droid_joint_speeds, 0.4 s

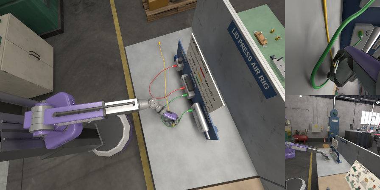R joints 16 75 179 -64 -49 20, 713 -353 3, -28 -74 -62, 93 -36 1, 0, tips 17 37 103, 20 60 103, 7 35 84, -8 31 75, -18 31 67. Torso joints 691. Base. Camera 628 -396 980, 0 34 -94, 88 -44 -16

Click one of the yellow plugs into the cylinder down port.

[0.00, 0.02, -0.012, -0.01, 0.03, -0.03, 1.00, 0.003, 0.021, -0.016, 0.004, -0.018, -0.016, 0.000, -0.004, -0.014, 0.001, -0.004, -0.012, 0.001, -0.004, -0.014, 0.000, 0.000, 0.000, 0.000]
